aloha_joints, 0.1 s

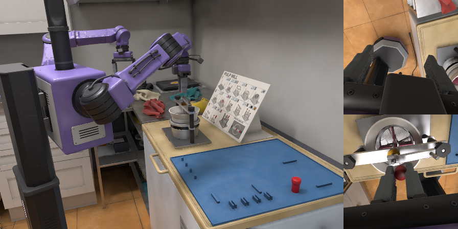R joints 119 -1 60 55 98 103 33, 576 12 248, -1 -1 -100, -31 -95 1, 21. L joints 158 60 32 99 82 112 -148, 470 382 291, 0 0 -100, 71 -70 0, 94. Torso joints 688. Base. Camera -233 -1010 567, 55 77 -32, 80 -60 -5
[2.755, 1.049, 0.551, 1.733, 1.427, 1.948, -2.578, 1.00, 2.071, -0.019, 1.053, 0.964, 1.714, 1.798, 0.569, 0.22, 0.688, 0.000, 0.000, 0.000]

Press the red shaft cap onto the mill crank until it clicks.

[2.755, 1.048, 0.552, 1.734, 1.428, 1.948, -2.577, 1.00, 2.050, -0.063, 1.057, 0.916, 1.714, 1.794, 0.622, 0.00, 0.688, 0.000, 0.000, 0.000]
